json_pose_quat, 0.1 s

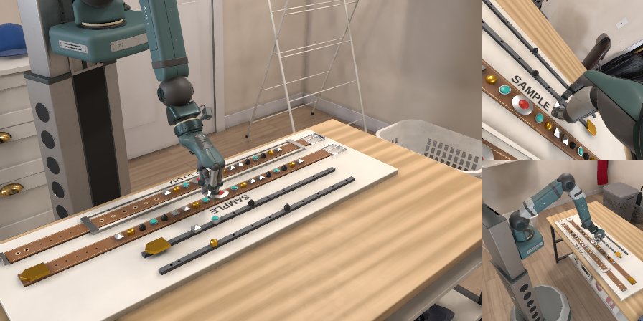R 578 -209 787, -1 -8 -100, 96 -29 2, 5, tips 15 32 125, 16 59 125, 7 44 68. Base. Camera 1165 -978 1382, -48 74 -47, 84 55 0
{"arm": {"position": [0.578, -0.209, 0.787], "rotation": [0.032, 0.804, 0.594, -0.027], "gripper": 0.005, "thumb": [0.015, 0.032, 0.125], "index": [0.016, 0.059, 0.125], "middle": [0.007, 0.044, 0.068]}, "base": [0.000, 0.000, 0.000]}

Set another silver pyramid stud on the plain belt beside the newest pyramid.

{"arm": {"position": [0.534, -0.221, 0.786], "rotation": [0.037, 0.807, 0.588, -0.041], "gripper": 0.000, "thumb": [0.016, 0.036, 0.124], "index": [0.016, 0.055, 0.124], "middle": [0.007, 0.044, 0.069]}}
